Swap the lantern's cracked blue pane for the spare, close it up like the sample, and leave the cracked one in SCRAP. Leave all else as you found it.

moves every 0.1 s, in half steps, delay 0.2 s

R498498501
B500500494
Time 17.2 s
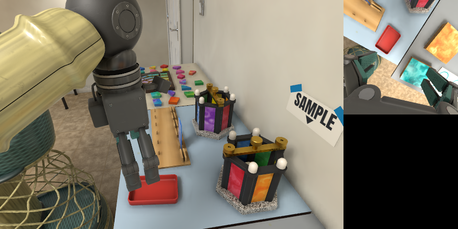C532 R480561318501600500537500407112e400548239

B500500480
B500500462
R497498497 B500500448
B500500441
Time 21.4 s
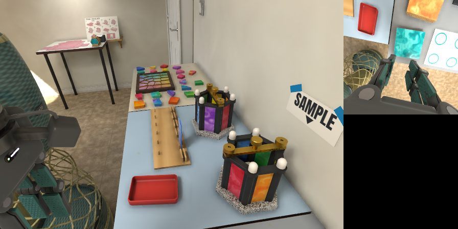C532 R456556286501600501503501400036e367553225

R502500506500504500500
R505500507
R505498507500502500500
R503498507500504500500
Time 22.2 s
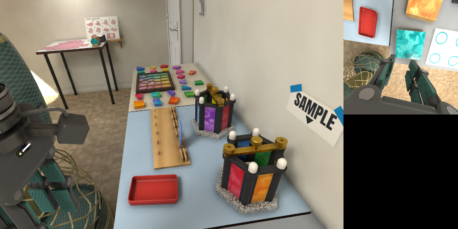C532 R458556288501600501498501400036e370553226

R509496516498508501500
R524498536500522500500
R536500554500536500500
R545502566498542501500
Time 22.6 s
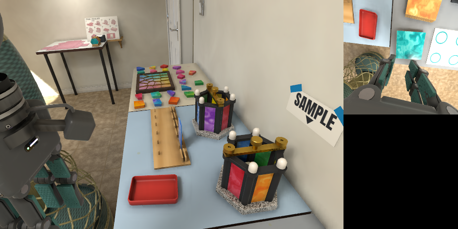C532 R460556292501600500489501401036e376554227

R549500571498546501500
R553500580500552500500
R559502588499556498500e573458535
R563502593499560498500e567436535
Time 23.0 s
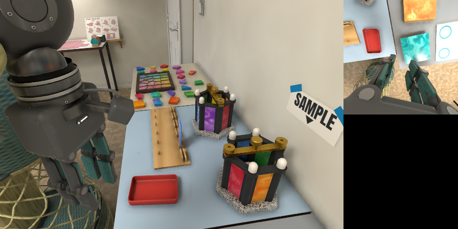C532 R469556305500600500460500408036e394553233

R570496605501570497500e586436551
R583496621499580498500e608450566
R578502615499572498500e599472567
R567504604501568497500
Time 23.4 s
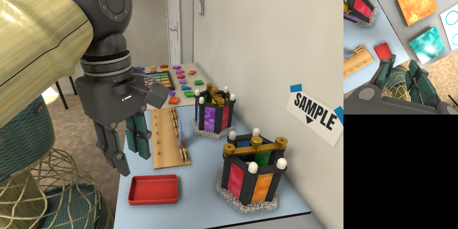C532 R483556324500600500425500434036e412543244

R566500600501568497500e573450567
R570504601502566499500e559418569
R569502603501566497500e552398578
R567498602501568497500e553412584
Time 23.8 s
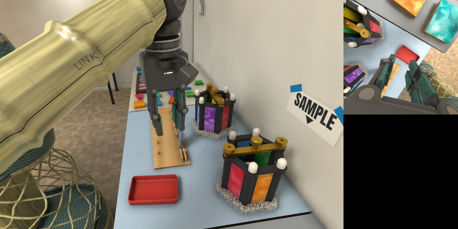C532 R499557347500600500402500480036e429532259

R565500592501562497500e550434583
R545504561501542497500e530454557
R522502532501522497500e512472530
R510498518501514497500
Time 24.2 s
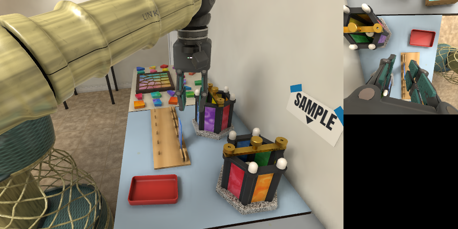C532 R514558369500600499404500529036e439516276

R511500517502512499500
R515502520502510499500
R512500519502510499500
R510498518500512500500
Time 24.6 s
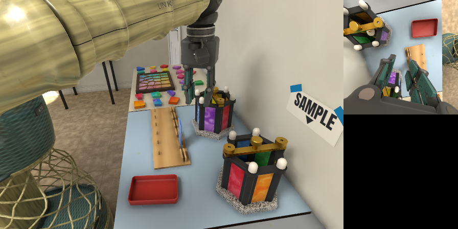C532 R516558372500600500407500537036e441514280

R512500519500512500500
R512502523500512500500e504472524
R510502524500510500500e488422538
R512498523499514498500e472382553
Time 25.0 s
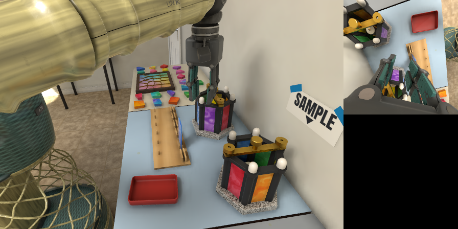C532 R519558376500600500411500545036e443511284

R518494527499520498500e465364577
R525496533500524500500e467366603
R528498536500526500500e471382616
R528498536499526498500e474402624
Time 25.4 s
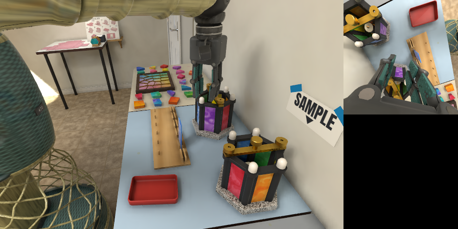C532 R522558382500600500417500555036e437484301

R530498540499528498500e478418633
R531498543499530498500e481432642
R531500543499532498500e480446649
R528500540499534498500e478458654
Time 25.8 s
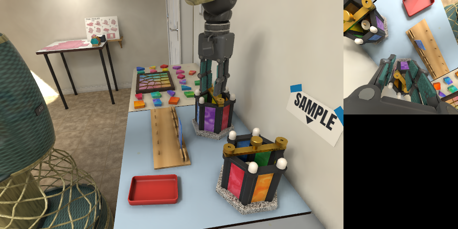C532 R529558390500600500430500572036e433466330

R524498536499530498500e482476629
R519498529501518497500e492492584
R512506519501508497500e499500548
R508510510e502504532
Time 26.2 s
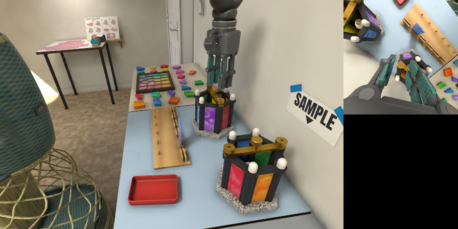C532 R535558400500600500449500586036e430460357

R503508507e502502521
hold
hold
hold
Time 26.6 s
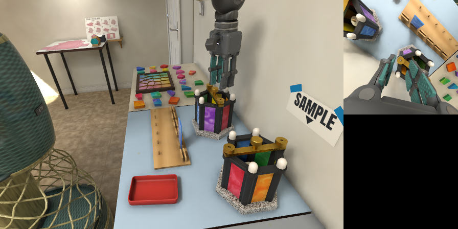C532 R536560401501600500450500586036e430461361

hold
hold
R501524502500514500500e500504541
R503548503499528503500e497510590
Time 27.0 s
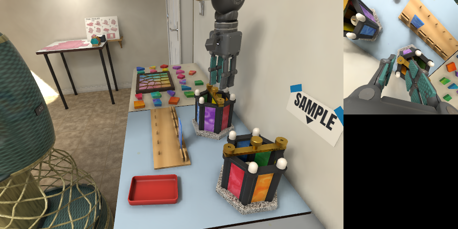C532 R536560401501600500450500586036e430460361

R503556507498532501500e493516609
R504550505499530498500e493518598
R501542497500518500500e499518561
R501534497
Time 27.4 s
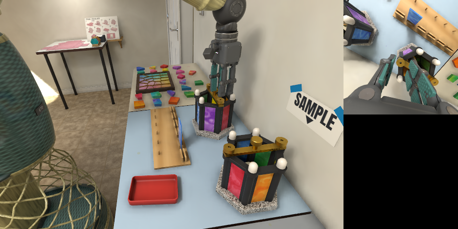C532 R537571402500600500470500595036e429464381

R500522500
hold
R498498501499500498500
R500498500499500498476
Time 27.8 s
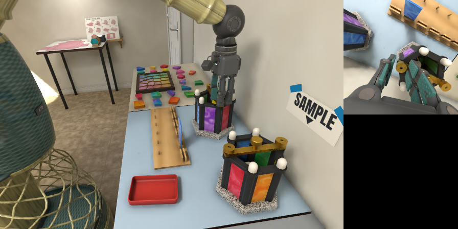C532 R537576401500600500472500596036e430466384

R500500500
hold
hold
hold
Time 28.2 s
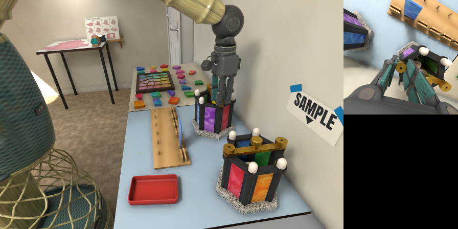C532 R537575402500600500472500596023e430465385

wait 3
R499500498
hold
hold
R499500498500450500500
R499500498501400502500
R499502498501382502500e522500417
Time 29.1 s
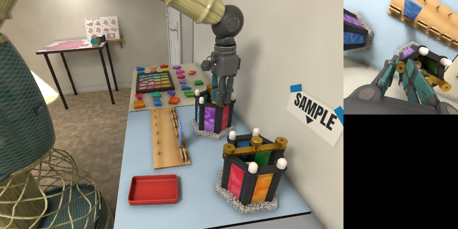C532 R537575402501600500459501591022e430465382

R499502498501380502500
R499502498501380502500e524510416
R499502498501382502500
R499502498501382502500e525518420
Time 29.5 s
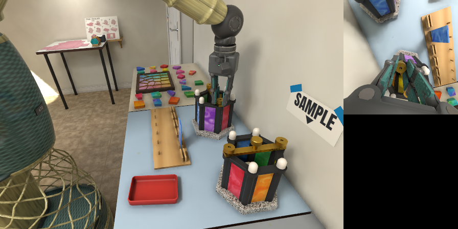C532 R537575402501600499403501524022e435465366

R499502498501382502500
R499502498501382502500
R500502500501382502500e526534428
R500502500499380503500
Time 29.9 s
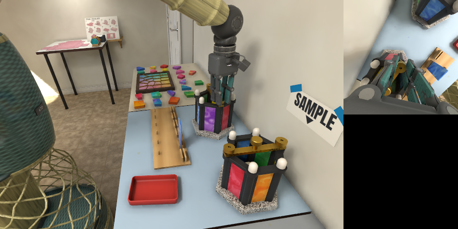C532 R537575402501600500420501440022e439469350

R500502500499380503500
R500502500501384502500e525538442
R500502500501386502500
R500502500501386502500e523542451
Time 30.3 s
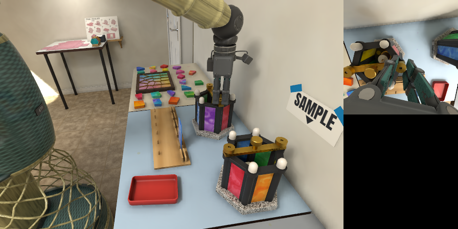C532 R537575402501600500496500400022e444476337

R500502500501386502500
R500502500501388502500e520542459
R500502500501386502500
R500502500501388502500e518540466
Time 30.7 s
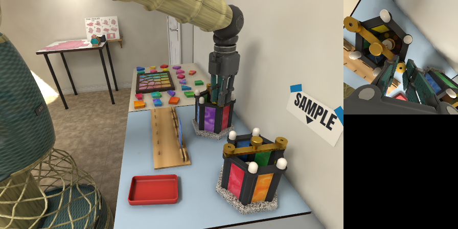C532 R537575401501600500580499440022e448485328

R500502500501390502500
R499502503501392502500e517538473
R499502503501392502500
R499502503501392502500e515538479
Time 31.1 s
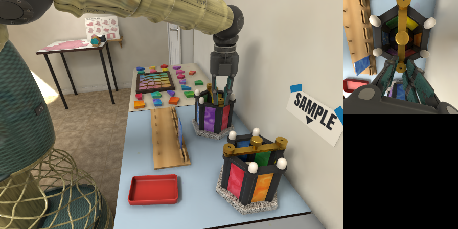C532 R537575401501600500600499508022e451492321

R499502503501392502500
R499502503499392503500e513536484
R499502503499392503500
R499502503501392502500
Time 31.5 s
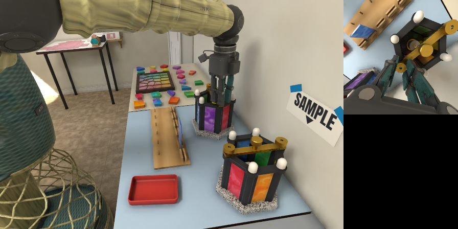C532 R537575401501600500563500578022e454499317

R499502503501392502500e512532486
R499502503501396502500
R499502503501396502500e509528490
R499502503501396502500
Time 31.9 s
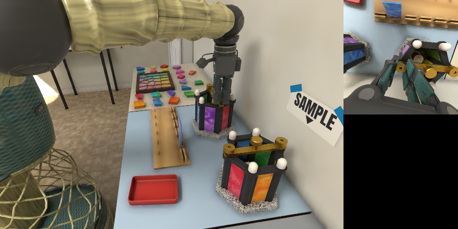C532 R537575401501600500488500599022e456505314

R499502503501412502500e508526492
R499502503500452500500
hold
hold
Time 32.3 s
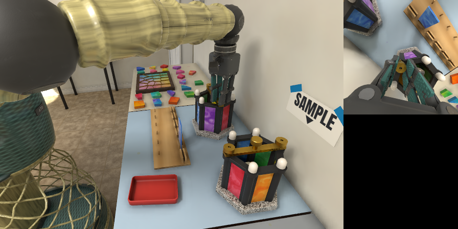C532 R537575401501600500434501575022e457510312

R499502503500500500512
hold
hold
hold
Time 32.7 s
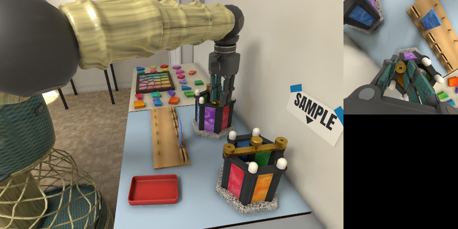C532 R537575401501600500434501575034e457510312

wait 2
R500500500500544500500
R500500500500588500500e495480509
R498498501500602500500
R500498500500602500500e493476509
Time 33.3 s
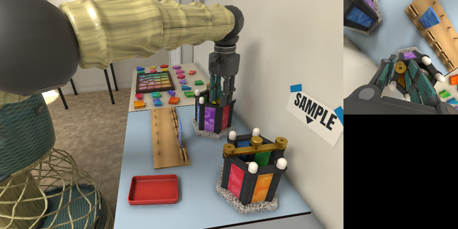C532 R537575401500600500461500592034e456507313

R500498500500604500500
R501500502500606500500e492474512
R499498503499608498500
R498498501499608498500e491472515
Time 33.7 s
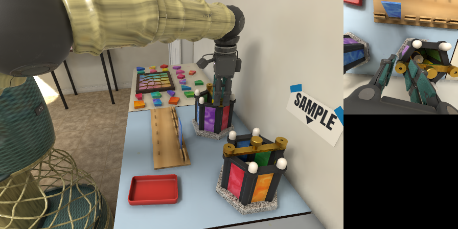C532 R537575401500600500528500596034e455502316

R500498500499608498500
R500500500500608500500e490472517
R500498500500608500500
R500498500500608500500e488470522
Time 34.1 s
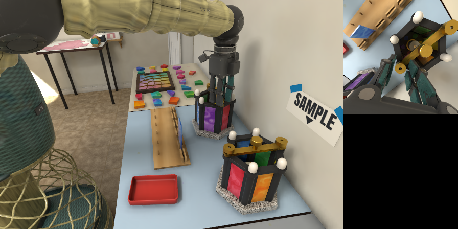C532 R537575401500600500589500546034e452495319

R500498500499608498500
R498500501500608500500e487468527
R500498500500608500500
R500498500500608500500e485466532
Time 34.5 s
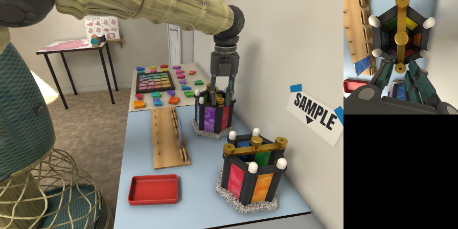C532 R537575401500600500594500467034e449488325

R500498500499610498500
R498498501499612498500e483464537
R498498501500614500500
R500498500500614500500e483466546
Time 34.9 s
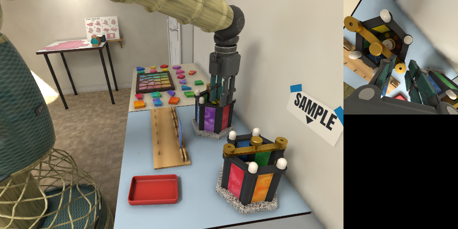C532 R537575401501600500539500408034e446480332

R500498500500614500500
R500498500500618500500e480468556
R500498500500618500500
R500498500499618498500e479472563
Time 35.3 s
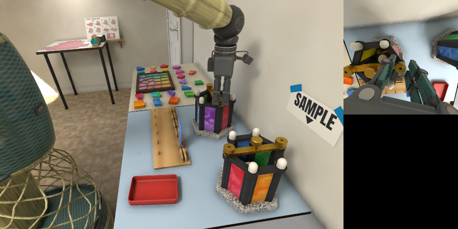C532 R537575401500600500445500416034e442473343

R498498501499618498500
R498498501500620500500e479478569
R501498502500620500500
R500500500500618500500e481486573
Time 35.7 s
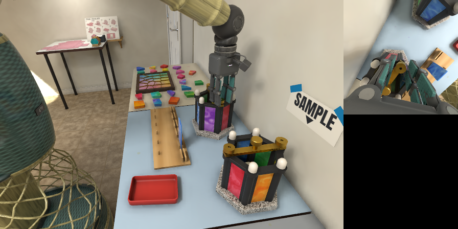C532 R537575401501600500402501479034e437467358

R500498500500618500500
R500498500499618498500e481494575
R500500500497618499500
R498500501500604500481
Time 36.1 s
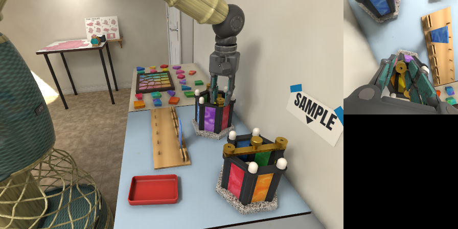C532 R537575401500600501423500564034e432465374

R499498503500558500500
R500498500500518500500
hold
hold
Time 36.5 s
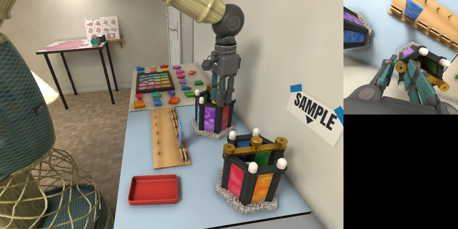C532 R537575402500600500472500596024e430465384

hold
R500500500500448500500
R500500500500400500500
R501500497500382500490e518498423
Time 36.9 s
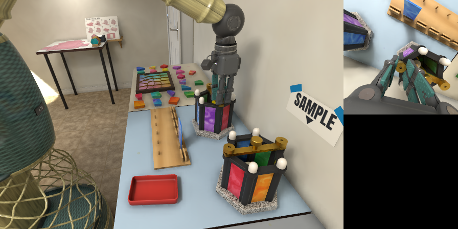C532 R537575402500600500449500586023e431465381

R501500497500382500500
R502500499501382502500e524510416
R500502500501380502500
R500502500503380501500
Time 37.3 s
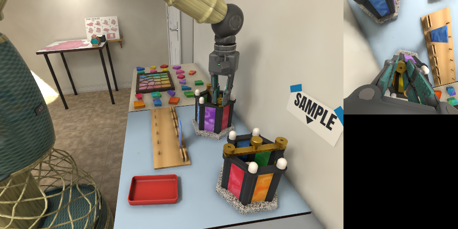C532 R537575402500600499403501525023e435465366

R502502499501382502500e525524420
R502502499501382502500
R501502497501382502500
R500502500501380502500e524532434
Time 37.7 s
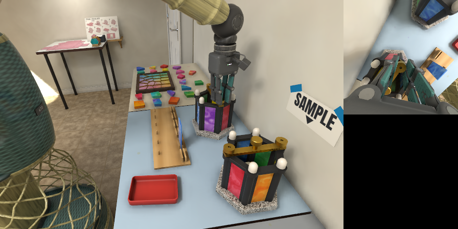C532 R537574402501600499420500440022e439470350

R500502500501382502500
R500502500501384502500e523538441
R500502500501386502500
R500502500501386502500
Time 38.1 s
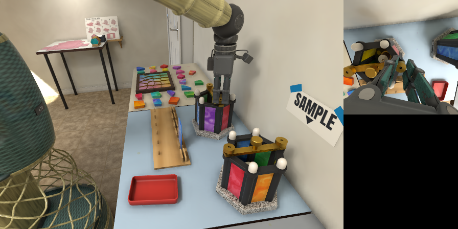C532 R537574401501600500496500400022e444476337

R500502500501386502500e520542455
R500502500501386502500
R501502497501386502500
R500502500501388502500e517540463
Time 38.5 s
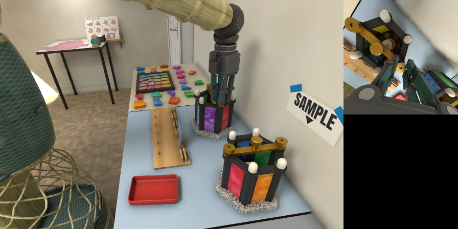C532 R537574401500600500580500440022e448484328

R500502500501392502500
R500502500501392502500
R500502500501392502500e514540472
R502502499501392502500
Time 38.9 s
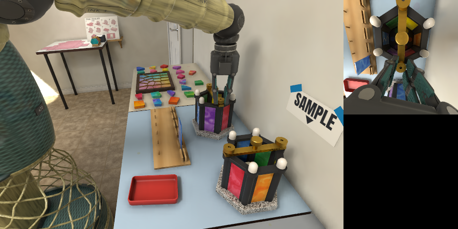C532 R537574401500600500600500508022e451492322

R502500499501392502500
R502500499501392502500e511534480
R500500500500392500500
R500500500500392500500e510532483
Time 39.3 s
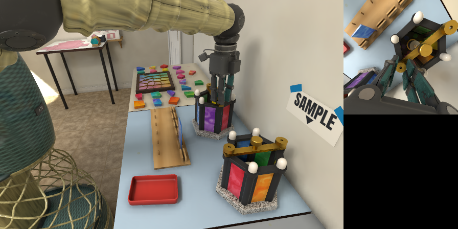C532 R537574401500600500563500578022e454499317

R500500500501394502500
R500500500501396502500
R500500500500396500500e508528488
R500500500500396500500
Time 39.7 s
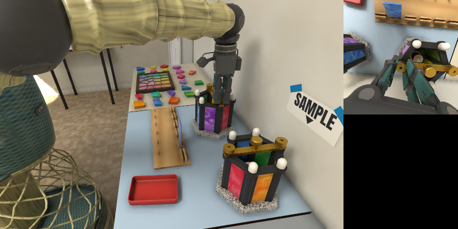C532 R537574401500600500488500599022e455505314

R500500500501412502512
R500500500501452502500
hold
hold
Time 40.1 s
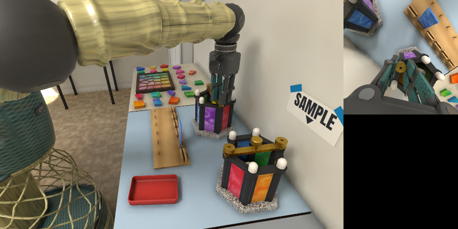C532 R537574401500600500434500575035e457509312

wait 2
R500500500
R500500500500502500500
R500500500499536498500e500498500
R498500501499576498500
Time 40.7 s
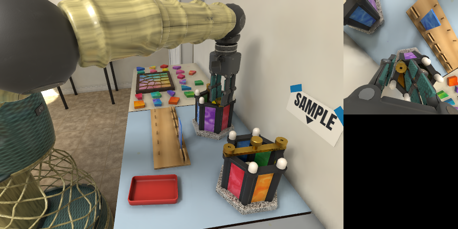C532 R537574401500600500437500578034e457509312

R498500501500598500500
R499498503500602500500e493476509
R501498502500604500500
R500500500500606500500e492474512
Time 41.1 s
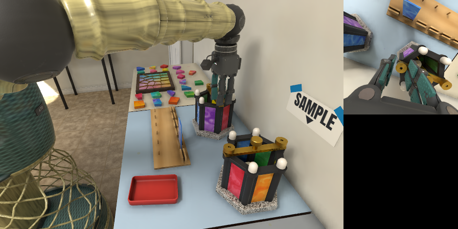C532 R537574401500600500504500600034e455505314

R500498500499608498500
R498498501499608498500e491472515
R498498501500608500500
R498500501500608500500e490472517
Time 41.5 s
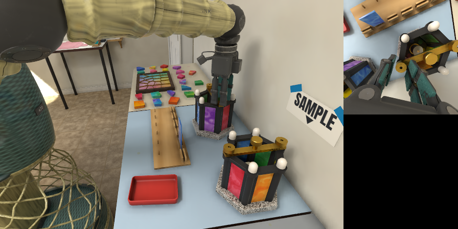C532 R537574401501600500568500573034e453499317

R501498502499608498500
R499498503500608500500e488468522
R500498500500608500500
R499500498500606500500e487468525
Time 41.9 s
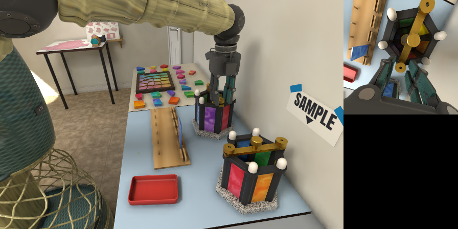C532 R537574401500600500600500490034e451492321

R500498500499608498500
R498500501499608498500e487468531
R499498503500610500500
R500500500500612500500e486466538
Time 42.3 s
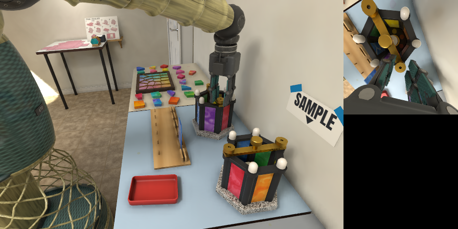C532 R537574401501600500569500428034e448484328

R500498500500612500500
R498498501500614500500e483466546
R500498500500616500500
R500500500499618498500e479466554
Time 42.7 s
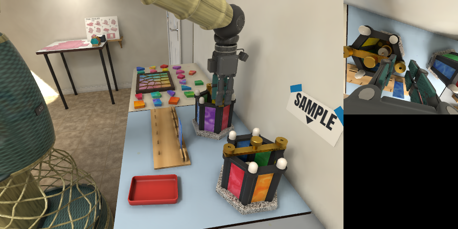C532 R537574401500600500491500400034e444477337

R500498500499618498500
R498498501500618500500e481472562
R499498503500618500500
R500500500500618500500e479478569
